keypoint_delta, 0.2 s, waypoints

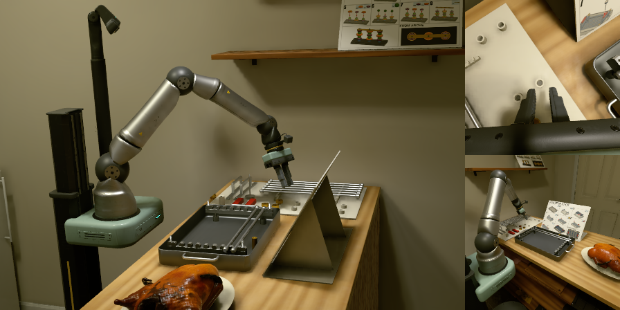R 173 584 2025, 29 90 -32, -74 0 -68, 20. Base. Camera 690, -1 23 97, 100 4 0

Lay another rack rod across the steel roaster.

R519503539508500517517500508
